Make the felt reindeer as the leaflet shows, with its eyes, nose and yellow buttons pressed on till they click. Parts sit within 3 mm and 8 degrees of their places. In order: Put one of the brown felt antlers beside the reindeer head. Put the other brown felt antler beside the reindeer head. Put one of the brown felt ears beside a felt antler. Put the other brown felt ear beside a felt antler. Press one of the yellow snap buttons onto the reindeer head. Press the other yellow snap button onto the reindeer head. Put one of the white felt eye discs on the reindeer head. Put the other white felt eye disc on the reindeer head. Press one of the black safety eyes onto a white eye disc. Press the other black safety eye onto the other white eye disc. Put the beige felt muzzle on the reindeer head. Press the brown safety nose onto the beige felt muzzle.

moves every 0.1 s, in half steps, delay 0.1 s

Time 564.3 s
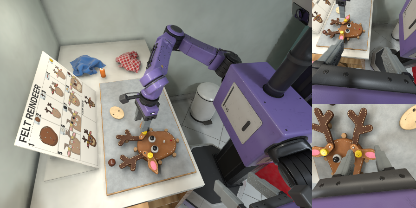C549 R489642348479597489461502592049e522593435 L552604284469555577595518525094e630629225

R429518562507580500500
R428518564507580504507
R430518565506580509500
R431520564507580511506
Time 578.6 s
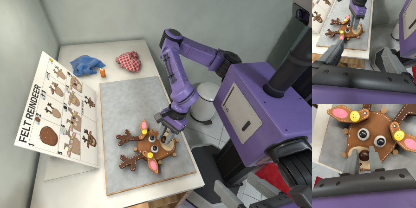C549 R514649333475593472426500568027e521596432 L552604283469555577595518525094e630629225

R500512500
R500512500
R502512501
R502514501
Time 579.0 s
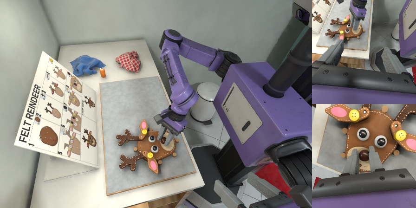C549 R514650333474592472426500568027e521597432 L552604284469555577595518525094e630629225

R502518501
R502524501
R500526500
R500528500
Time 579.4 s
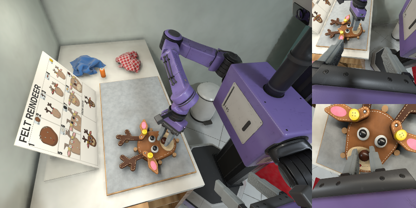C549 R514651333474592471426500568027e520597432 L553604284469555577595518525094e630629225

R500500500501500498500
hold
hold
hold
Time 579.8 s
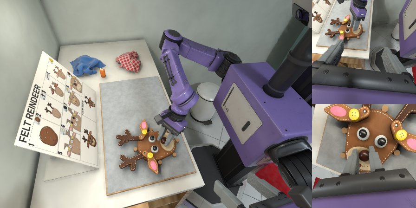C549 R514651333474592472426500568027e521597432 L552604283469555577595518525094e630630225

hold
hold
R500502500501500498510
R500502500501500498507
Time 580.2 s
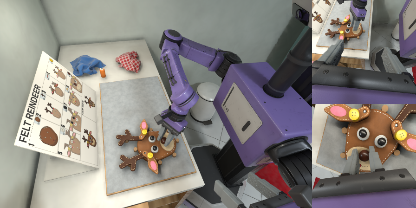C549 R514651333474592472426500568028e520597432 L552604283469555577595518525094e630629225

hold
R500502500500500500500
R500492500
R502472501
R502442501500500500504
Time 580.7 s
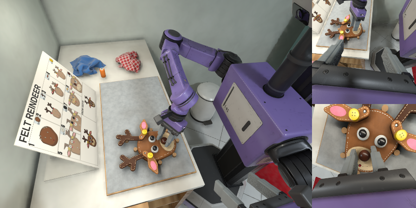C549 R514651333474593472426500568034e521597432 L552604283469555577595518525094e630629225

R504412505
R511392513501500498519
R526384527
R541400544504500498529
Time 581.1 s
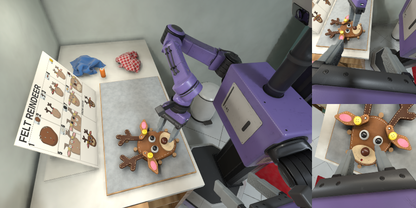C549 R515637334474593472426500568054e523590433 L552604283469555577595518525094e630629225

R558436563506500494500
R562476571507500492512
R552506562506500494500
R535516542
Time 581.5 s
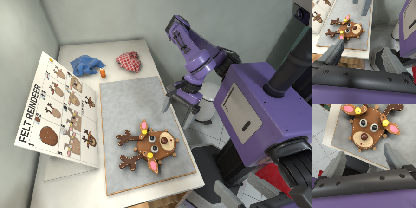C549 R524623344477594474426500568094e528584440 L552604283469555577595518525094e630629225

R518514520
hold
hold
hold
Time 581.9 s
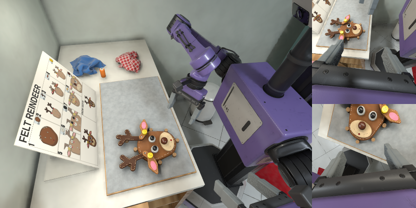C549 R529625349478594476426500568094e529585445 L552604283469555577595518525094e630629225

hold
hold
hold
hold
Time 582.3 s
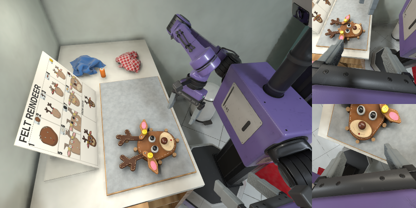C549 R529625349478595476426500568094e529585445 L552604284469555577595518525094e630629225

hold
hold
hold
hold
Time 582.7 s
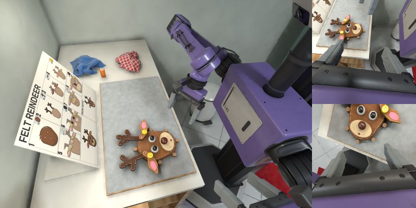C549 R529625349478595476426500568094e529585445 L552604283469555577595518525094e630629225

done
